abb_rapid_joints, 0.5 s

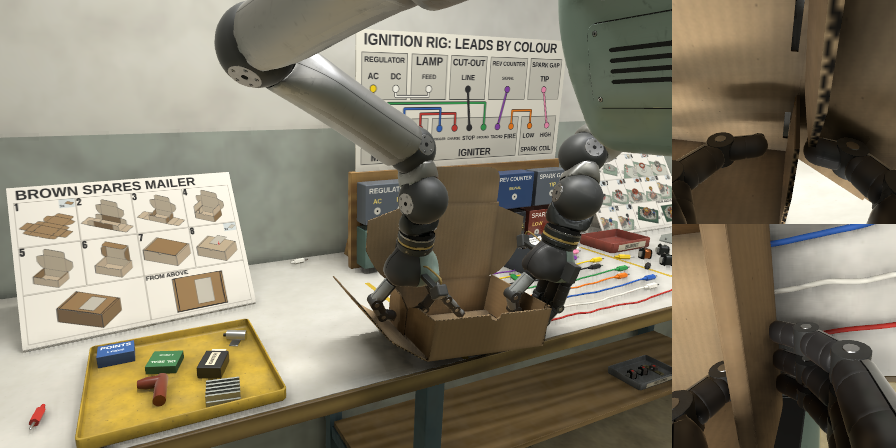R joints 78 41 -124 118 -40 -31 -111, 391 -137 33, 16 19 -97, -6 -98 -20, 10, tips 0 -29 144, 23 -2 145, 0 -2 145, -23 -2 145. L joints 80 23 -118 106 -56 -32 74, 462 87 44, 25 -2 -97, 9 100 0, 24, tips 0 23 129, 23 -102 130, 0 -19 130, -23 -100 132. Torso joints 843. Base. Camera -200 496 416, 89 -38 -25, -39 -92 -1
T_ROB_R: MoveAbsJ [78.5,40.6,-124.1,117.8,-39.9,-31.1,-111.2], vmax, fine, tool0;
T_ROB_R: g_MoveTo 9.7;
T_ROB_R: Set_thumb [0.0,-29.2,143.6];
T_ROB_R: Set_index [23.0,-1.9,144.9];
T_ROB_R: Set_middle [0.0,-1.8,144.8];
T_ROB_R: Set_ring [-23.0,-1.7,144.9];
T_ROB_L: MoveAbsJ [79.9,23.1,-118.5,105.9,-56.4,-31.8,73.7], vmax, fine, tool0;
T_ROB_L: g_MoveTo 23.8;
T_ROB_L: Set_thumb [0.0,22.7,129.0];
T_ROB_L: Set_index [23.0,-102.3,129.5];
T_ROB_L: Set_middle [0.0,-18.8,130.3];
T_ROB_L: Set_ring [-23.0,-99.8,131.6];
Set_torso [842.9];
Set_base [0.0,0.0,0.0];

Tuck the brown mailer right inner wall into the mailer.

T_ROB_R: MoveAbsJ [78.4,40.9,-124.1,117.8,-39.5,-31.0,-111.6], vmax, fine, tool0;
T_ROB_R: g_MoveTo 0.0;
T_ROB_R: Set_thumb [0.0,-7.3,135.1];
T_ROB_R: Set_index [23.0,-10.3,140.6];
T_ROB_R: Set_middle [0.0,-10.9,140.0];
T_ROB_R: Set_ring [-23.0,-10.1,140.4];
T_ROB_L: MoveAbsJ [80.6,22.7,-113.9,105.5,-54.4,-23.4,72.6], vmax, fine, tool0;
T_ROB_L: g_MoveTo 22.1;
T_ROB_L: Set_thumb [0.0,21.2,129.0];
T_ROB_L: Set_index [23.0,-102.5,129.6];
T_ROB_L: Set_middle [0.0,-19.6,130.2];
T_ROB_L: Set_ring [-23.0,-102.2,129.2];
Set_base [0.2,0.1,0.0];
